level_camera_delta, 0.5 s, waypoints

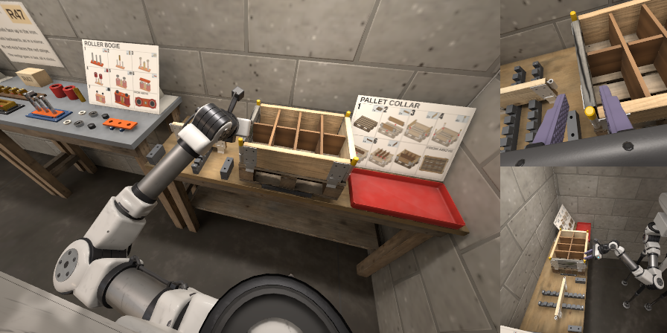R -35 372 528, 20 59 78, 97 1 -26, 40. Base. Camera 1410, 0 73 69, 100 0 0

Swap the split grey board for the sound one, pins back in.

R501553505501499499491 B500500500
